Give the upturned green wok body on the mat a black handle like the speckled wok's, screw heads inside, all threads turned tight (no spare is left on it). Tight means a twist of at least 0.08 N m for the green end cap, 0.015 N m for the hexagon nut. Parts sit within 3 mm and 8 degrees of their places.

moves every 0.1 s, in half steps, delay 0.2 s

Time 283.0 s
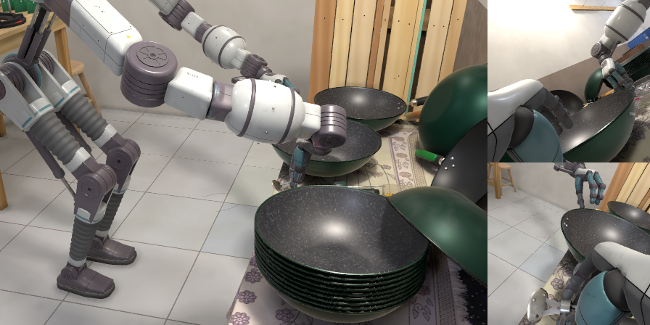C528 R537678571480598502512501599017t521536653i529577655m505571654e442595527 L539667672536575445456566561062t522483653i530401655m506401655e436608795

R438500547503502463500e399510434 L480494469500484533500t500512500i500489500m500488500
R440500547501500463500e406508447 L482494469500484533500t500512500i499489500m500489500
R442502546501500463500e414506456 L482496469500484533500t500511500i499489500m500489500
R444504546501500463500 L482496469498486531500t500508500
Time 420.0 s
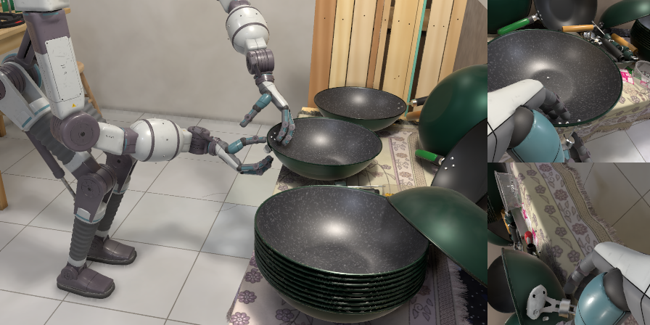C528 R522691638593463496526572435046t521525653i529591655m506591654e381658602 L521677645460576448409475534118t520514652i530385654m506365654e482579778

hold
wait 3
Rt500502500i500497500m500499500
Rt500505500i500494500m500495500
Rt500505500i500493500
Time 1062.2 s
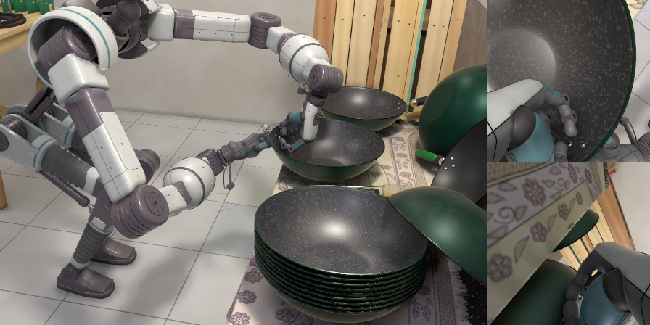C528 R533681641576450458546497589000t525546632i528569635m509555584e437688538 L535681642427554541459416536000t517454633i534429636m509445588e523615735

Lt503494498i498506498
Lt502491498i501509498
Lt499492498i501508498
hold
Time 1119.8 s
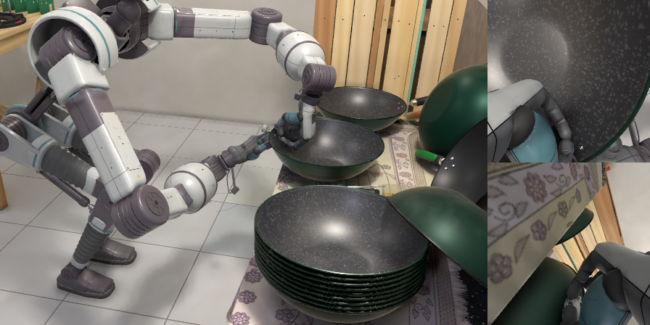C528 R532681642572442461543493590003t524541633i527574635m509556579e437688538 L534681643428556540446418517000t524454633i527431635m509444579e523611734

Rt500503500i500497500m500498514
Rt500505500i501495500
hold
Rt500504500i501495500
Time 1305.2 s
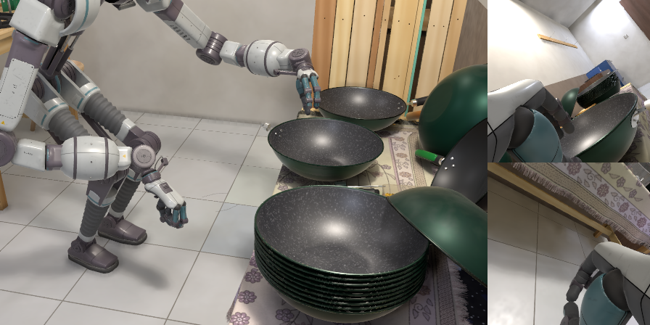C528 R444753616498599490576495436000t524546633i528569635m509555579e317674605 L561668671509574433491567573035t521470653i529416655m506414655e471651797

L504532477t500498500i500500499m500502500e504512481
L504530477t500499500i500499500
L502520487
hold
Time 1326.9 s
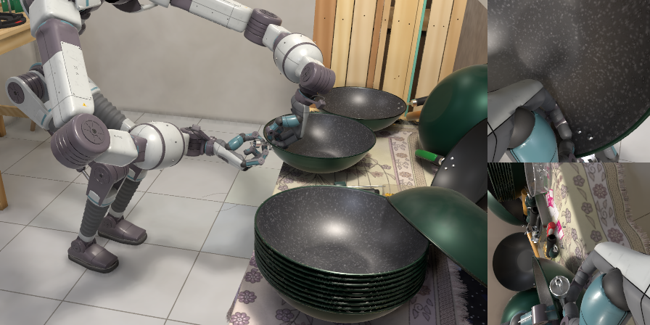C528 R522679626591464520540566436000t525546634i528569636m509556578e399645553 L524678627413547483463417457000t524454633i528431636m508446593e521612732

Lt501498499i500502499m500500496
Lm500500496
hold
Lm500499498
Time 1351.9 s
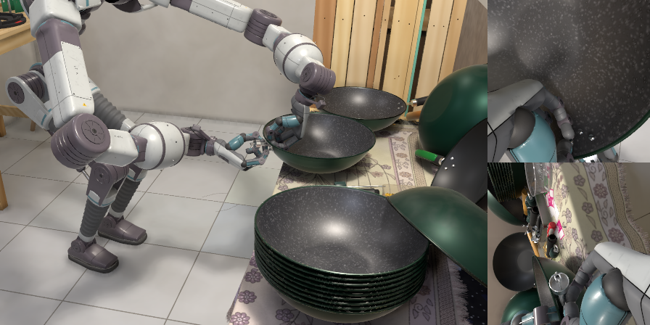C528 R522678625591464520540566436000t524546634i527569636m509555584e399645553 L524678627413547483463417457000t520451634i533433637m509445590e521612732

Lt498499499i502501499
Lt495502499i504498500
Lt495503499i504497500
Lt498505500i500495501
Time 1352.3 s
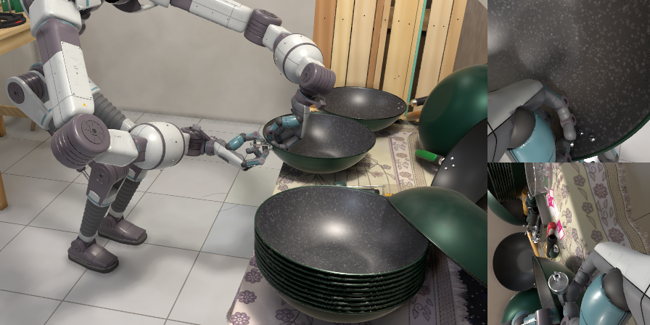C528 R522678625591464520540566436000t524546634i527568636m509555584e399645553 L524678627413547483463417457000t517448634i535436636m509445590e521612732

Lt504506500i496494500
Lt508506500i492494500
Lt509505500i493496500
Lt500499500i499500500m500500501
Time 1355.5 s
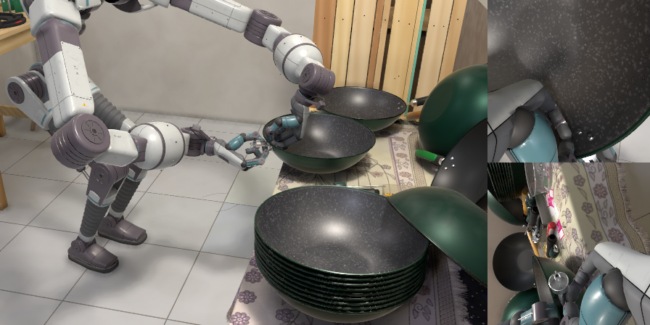C528 R522678625591464520540566436000t524547633i527568636m509555584e399645553 L524678627413547483463417457000t524454633i527432635m509446584e521612731

Lm500500496
hold
R500500498 Lm500499498
hold
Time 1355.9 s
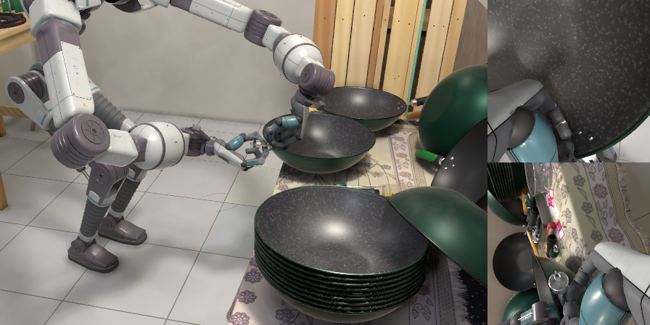C528 R522678625591464520540566436000t524547633i527568636m509555584e399645553 L524678627413547483463417457000t524454633i527432635m509446580e521612731

R500500498
hold
hold
hold
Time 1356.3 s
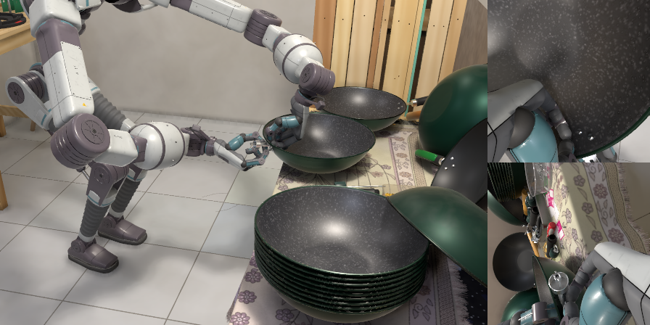C528 R522678625591464520540566436000t524547633i527568636m509555584e399645553 L524678626413547483463417457000t524454633i527432635m509445579e521612731

hold
L500500500
hold
hold
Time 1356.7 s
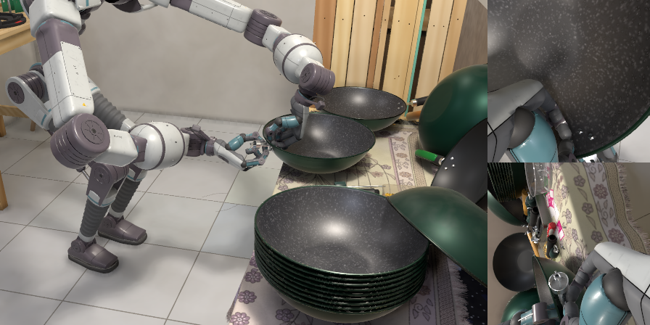C528 R522678625591464520540566436000t524547633i527568636m509555584e399645553 L524678626413547483463417457000t524454633i527432635m509445579e521612731

Lt500499499i500501499m500500502
Lt500504500i501496500m500500503
Li501495500m500500504
Lt500504500i500496500
Li499498500m500500503
hold
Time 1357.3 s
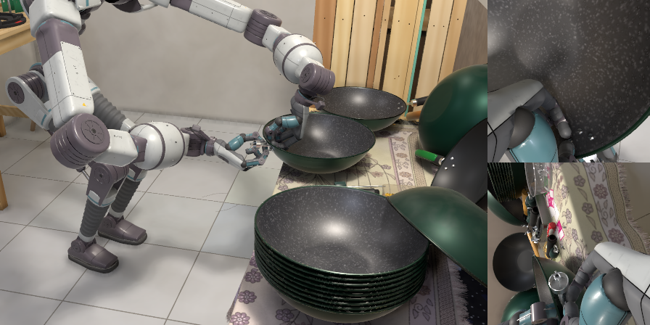C528 R522678625591464520540566436000t524547633i527568636m509555584e399645553 L524678626413547483463417457000t524457633i528428635m509445583e521612731

Lt501500500i499500500m500500502
Lt501497500i500503500m500500502
Lt501494499i500506499
Lt501492499i501508499
Lt500494499m500500501
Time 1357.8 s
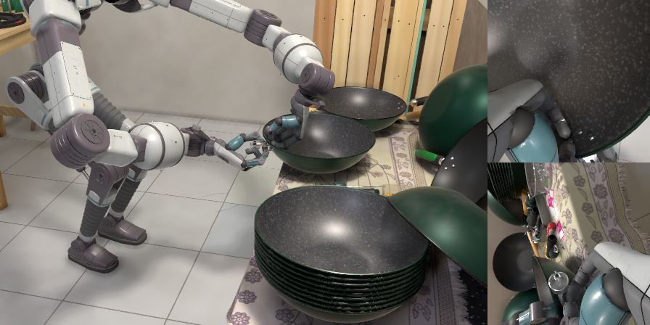C528 R522678625591464520540566436000t524547633i527568636m509555584e399645553 L524678626413547483463417457000t525455633i527430635m509445586e521612731

Li501505499
Lt498495498
Lt498494498i502505498
Lt498494498i503505498
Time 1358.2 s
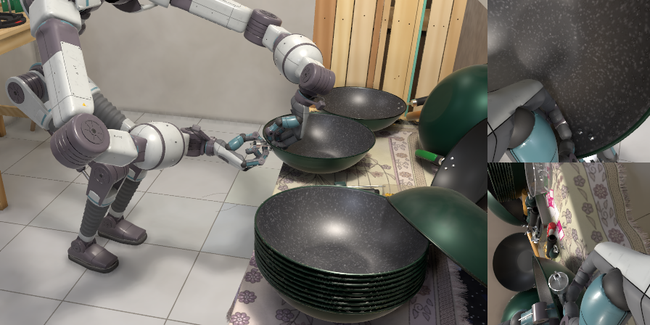C528 R522678625591464520540566436000t524547633i527568636m509555584e399645553 L524678627413547483463417457000t524453634i528433636m509445586e521612731

Lt497493498m500500501
Lt498493498i502506498
Lt499493498i502507498
Lt500494498i501506498
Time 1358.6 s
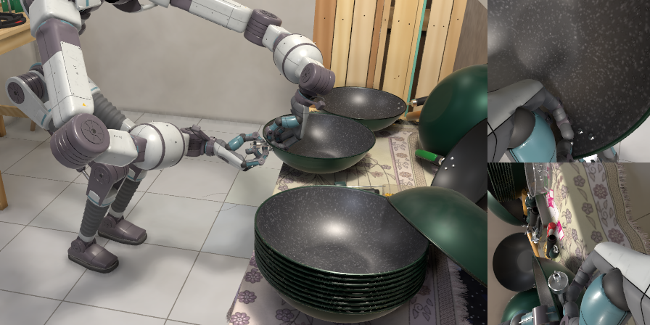C528 R522679625591464520540566436000t524547633i527568636m509555584e399645553 L524678627413547483463417457000t519450634i531434636m509445587e521612731

R500498502 Lt497500500i503501500
Lt494504500i504497500
hold
Lt498506500i501495500
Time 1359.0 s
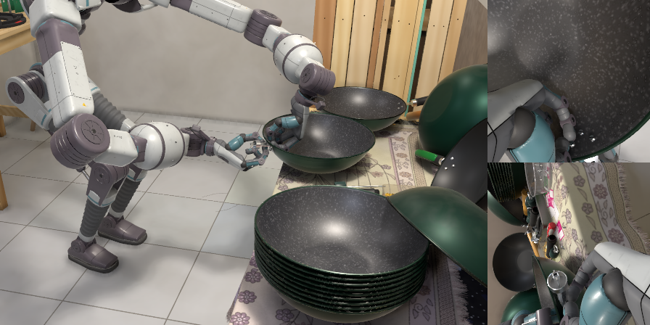C528 R522678625591464520540566436000t524547633i527568635m509555584e399645553 L524678626413547483463417457000t515450633i536435635m509445587e521612731

Lt504506500i496494500
Lt509507500i492494500
Lt510505500i492496500
Lt507501499i494500499
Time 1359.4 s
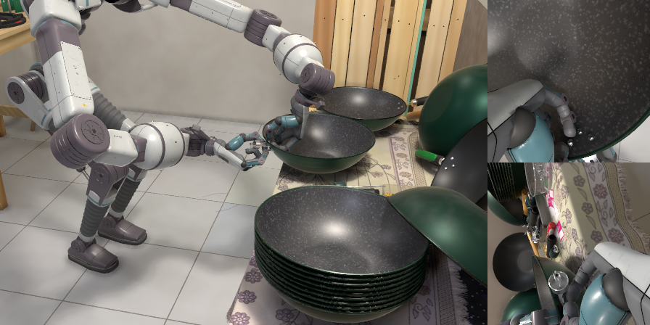C528 R522678625591464520540566436000t524547633i527568636m509555584e399645553 L524678626413547483463417457000t518456633i533429635m509445587e521612731

Lt504495499i498505499
Lt502492499i500508499
Lt500492499i501507499
Li501505499
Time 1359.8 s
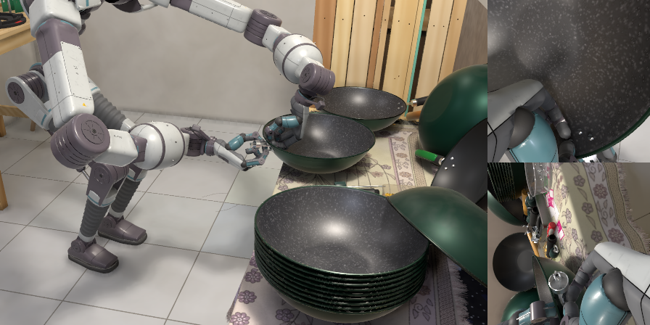C528 R522678625591464520540566436000t524547633i527568636m509555584e399645553 L524678626413547483463417457000t525455633i527432635m509445587e521612731

Lt499494498
Lt499494498i502505498
Lt498493497i503506497
Lt497493498i503506497
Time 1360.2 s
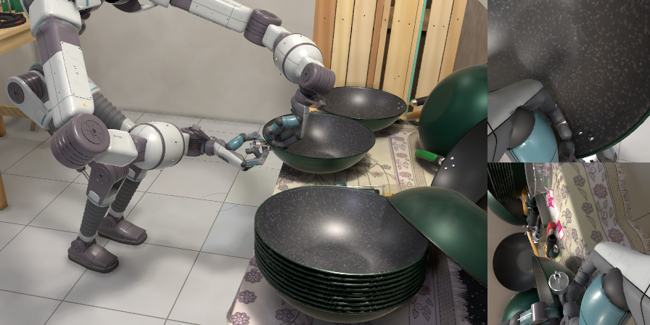C528 R522678625591464520540566436000t524547633i527568635m509555584e399645553 L524678627413547483463417457000t523454634i528432636m509445587e521612731

R502500500 Lt497492498
Lt498492498i502507497
Lt499492498
Lt498497499i502504499
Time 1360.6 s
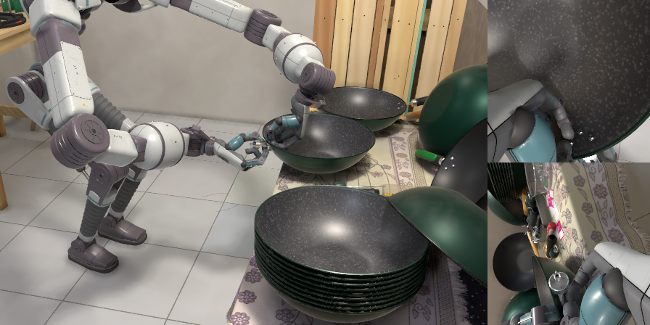C528 R522678625591464520540566436000t524547633i527568635m509555584e399645553 L524678627413547483463417457000t518451634i533433636m509445587e521612731

Lt497500500i503500499
L500498498t494504501i504497500
Lt497505501i503496500
Lt502506500i498495500
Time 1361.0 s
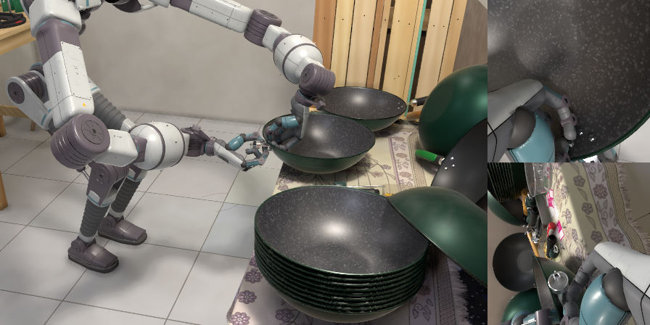C528 R522678625591464520540566436000t524547633i527568636m509555584e399645553 L524678626413547483463417457000t514450633i537434635m509445587e521612731

Lt507507500i493494500
Lt510506500i491495500
Lt508502500i493498500
Lt505498499i497503499
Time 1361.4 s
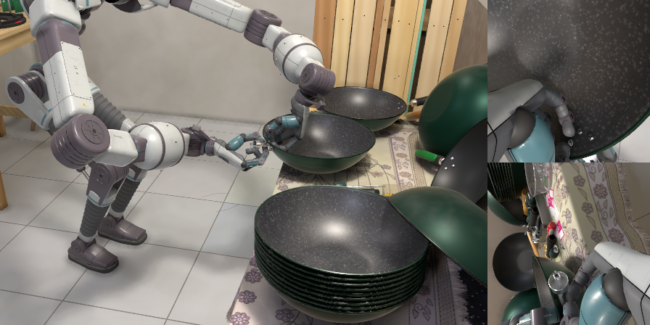C528 R522678625591464520540566436000t524547633i527568636m509555584e399645553 L524678626413547483463417457000t520457633i531428635m509445587e521612731

Lt502493499i499507499
Lt502492498i501508498
Lt500494499
Lt499494498
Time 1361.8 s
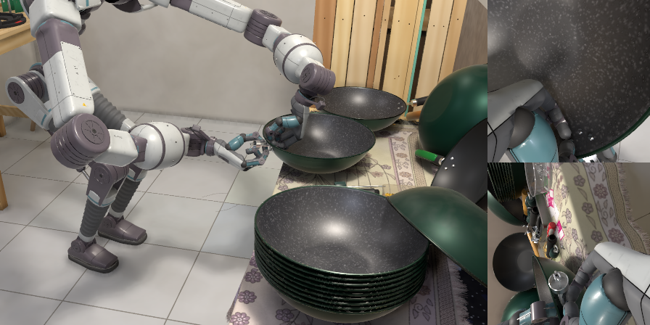C528 R522678625591464520540566436000t524547633i527568636m509555584e399645553 L524678626413547483463417457000t525455633i528432635m509445587e521612731

Li501505498
L498502500t498493498i502505498
Lt498493498i503506498
Rt500502499i501497498m500500501 Lt497492498i503506498
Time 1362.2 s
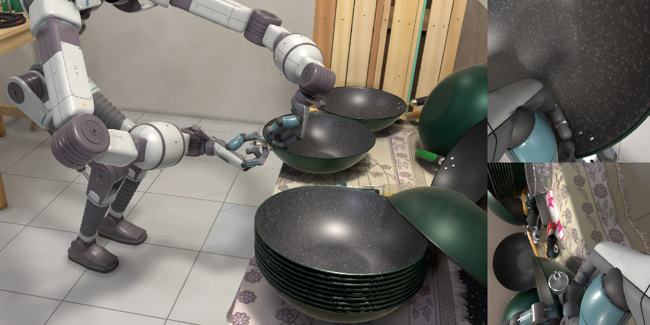C528 R522678625591464520540566436000t524547633i527568636m509555584e399645553 L524678626413547483463417457000t523454634i529432635m509445587e521612731

Li502504499
Lt498493498i502503500
Lt499493498
Lt495498499i503498501
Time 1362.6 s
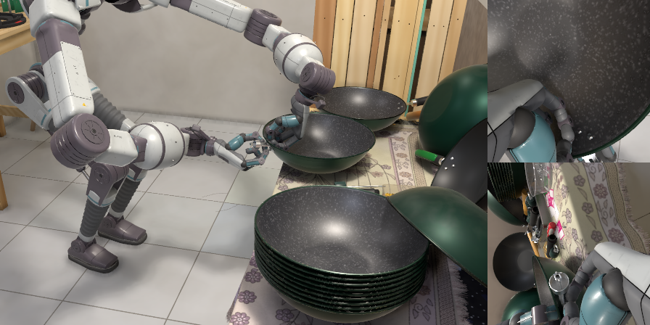C528 R522678625591464520540566436000t524546633i528568635m509555585e399645553 L524677626413547483463417458000t520451634i532438634m509445587e521612731

Lt494501499i505495501
Li505494502
L500500500t500505500i501494501
Lt505506500i495494500
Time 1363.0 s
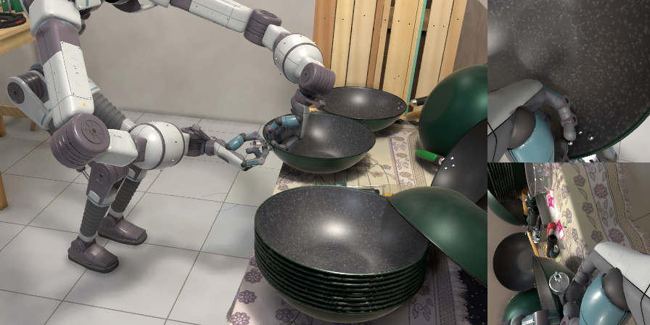C528 R522678625591464520540566436000t524546633i528568635m509555585e399645553 L524678627413547483463417457000t514451633i537435634m509445587e521612731

Lt510506500i491494500
Lt510504500i492497500
Lt506500500i495501500
Lt503495499i499505499
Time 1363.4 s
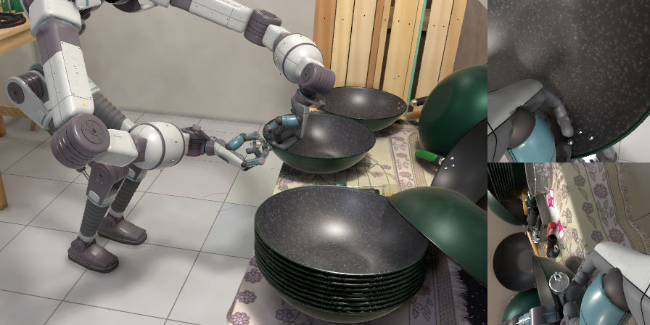C528 R522678625591464520540566436000t524546633i528568635m509555585e399645553 L524678627413547483463417457000t522457633i529428635m509445587e521612731

Lt501492499i500507499
Lt500493499i501507499
hold
Lt499496498
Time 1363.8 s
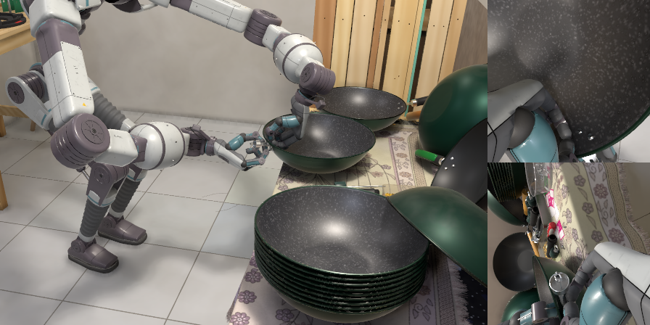C528 R522678625591464520540566436000t524546633i528568635m509555585e399645553 L524677626413547483463417458000t525453633i528435634m509445587e521612731

Lt498495498i502502499
Lt497495498i502502499
Lt497494498i503503499
Lt497494498
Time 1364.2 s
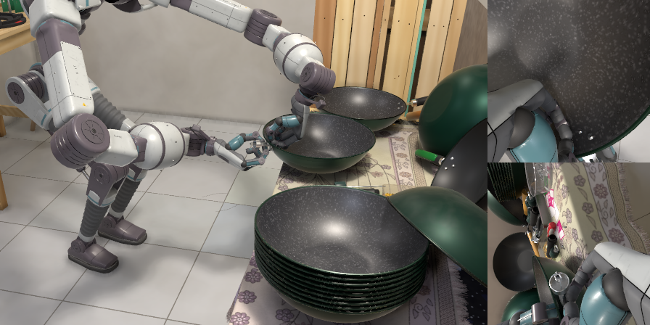C528 R522678625591464520540566436000t524546633i528568635m509555585e399645553 L524677626413547483463417458000t523452633i530436634m509445587e521612731

Lt498493498i502504499
Lt498493499
Lt496498500i502499501
Lt494501500i504496501
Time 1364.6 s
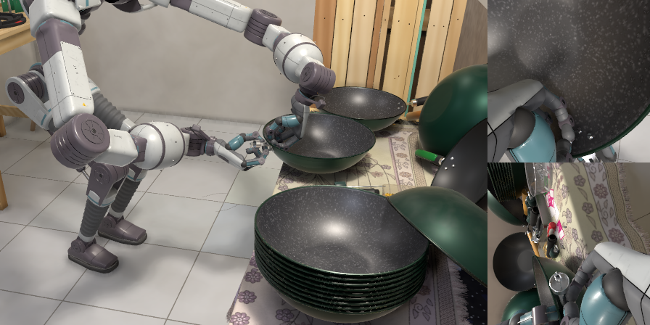C528 R522678625591464520540566436000t524546633i528568635m509555585e399645553 L524677626413547483463417458000t519450633i533438634m509445587e521612731

Lt494502499i505495501
Lt497504500i502495501
L502500500t503506500i497495500
L502500500t508506500i492494500
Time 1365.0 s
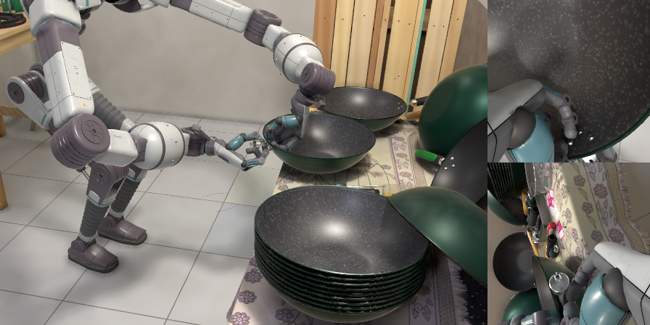C528 R522678625591464520540566436000t524546633i528568635m509555585e399645553 L524678627413547483463417457000t514451633i537433635m509445587e521612731

Lt510505500i491496500
Lt508501500i494499500
Lt504497499i497504499
Lt502493499i500507499
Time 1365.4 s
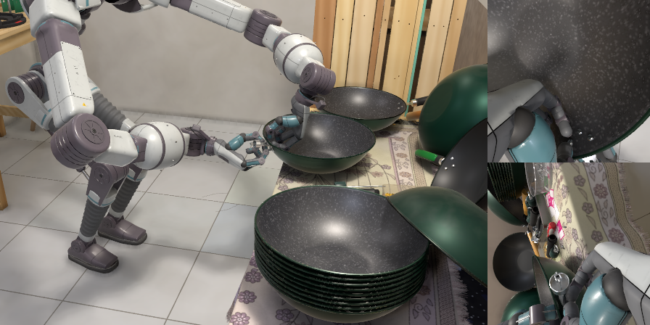C528 R522678625591464520540566436000t524546633i528568635m509555585e399645553 L524678626413547483463417457000t524457633i527428635m509445587e521612731

Lt501492499i501507499
Lt500494499i501505499
Lt499496499
Lt498496499i501503499
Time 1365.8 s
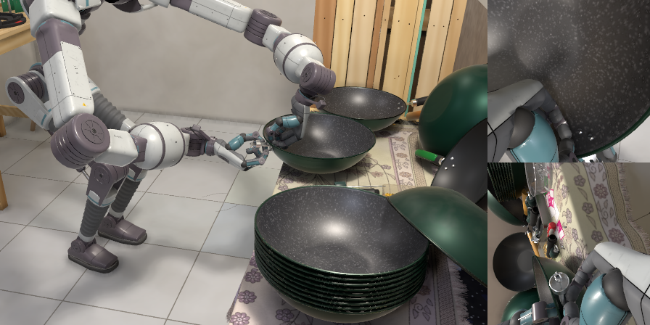C528 R522678625591464520540566436000t524546633i528568635m509555585e399645553 L524677626413547483463417458000t525452633i528434634m509445587e521612731

Lt497496499i502503499
Lt497495499i503503499
Lt497495499i503504499
Lt497495499
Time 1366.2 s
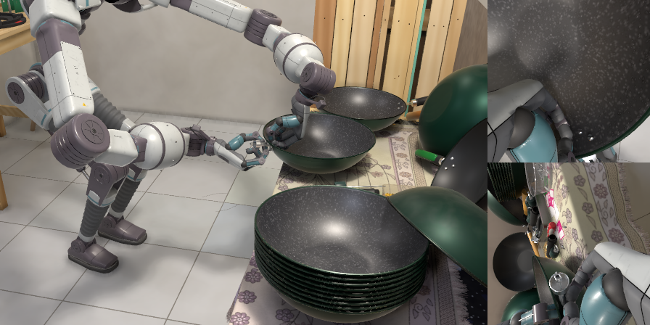C528 R522678625591464520540566436000t524546633i528568635m509555585e399645553 L524678626413547483463417457000t523450632i530435635m509445587e521612731

Li501505499
hold
Lt495502501i503499500
Lt493504500i504496500
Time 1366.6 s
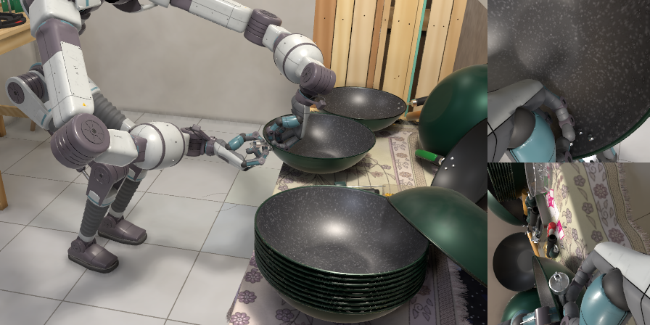C528 R522678625591464520540566436000t524546633i528568635m509555585e399645553 L524678627413547483463417457000t519447632i533437635m509445587e521612731

Lt495505500i504495500
Lt501506500i500494500
Lt507507500i495494500
Lt510506500i491495500
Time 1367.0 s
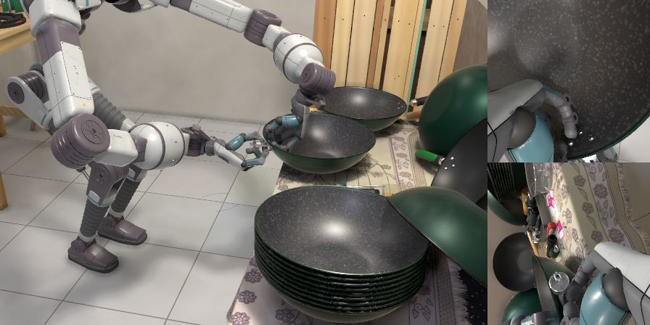C528 R522678625591464520540566436000t524546633i528568635m509555585e399645553 L524678626413547483463417457000t514452632i537433635m509445587e521612731

Lt508503500i492498500
Lt505499500i495502500
Lt502494499i499506499
Lt502492499i501507499
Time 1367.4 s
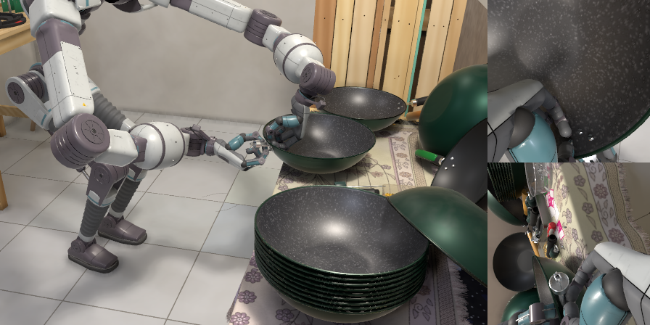C528 R522678625591464520540566436000t524546633i528568635m509555585e399645553 L524678626413547483463417457000t524457633i527429635m509445587e521612731

Lt500493499i501506499
Lt499496499
Lt498497499i501503499
Lt498497499i502503499
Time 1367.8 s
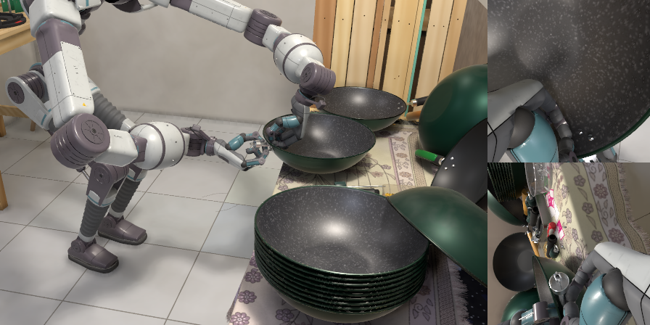C528 R522678625591464520540566436000t524546633i528568635m509555585e399645553 L524678626413547483463417457000t525451632i528434635m509445587e521612731

Lt497497499
Lt497496499i503504498
Lt497495499
Lt498495500i502505499
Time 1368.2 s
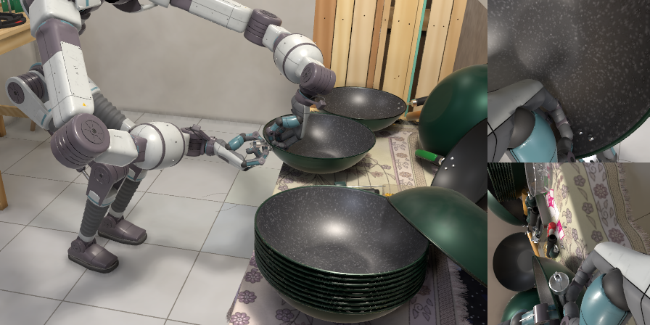C528 R522678625591464520540566436000t524546633i528568635m509555585e399645553 L524678626413547483463417457000t521449632i531435635m509445587e521612731

Lt498496500
Rt501503499i500498499 Lt496501501i503500501
L500500500t494504500i504497500
Lt494505500i504496500
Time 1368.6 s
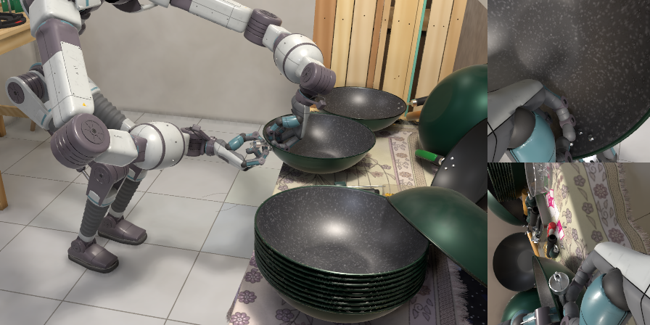C528 R522678625591464520540566436000t524546633i528568635m509555585e399645553 L524678627413547483463417457000t519447632i534437635m509445587e521612731

Lt498506500i501495500
Lt504506500i496494500
Lt509506500i492494500
Lt510505500i491496500
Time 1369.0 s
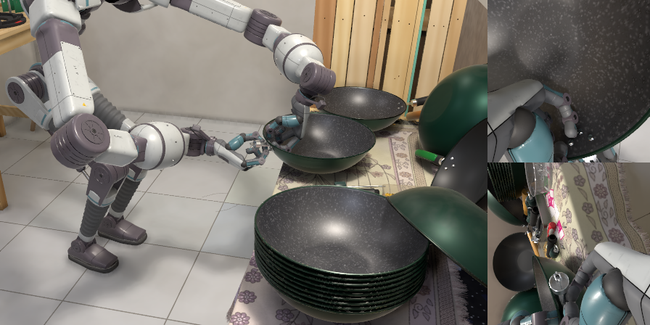C528 R522678625591464520540566436000t524546633i528568635m509555585e399645553 L524678627413547483463417457000t516455633i534430635m509445587e521612731

Lt507501500i495500500
Lt504496499i498504499
Lt501492499i500507499
Lt500492499i501507499
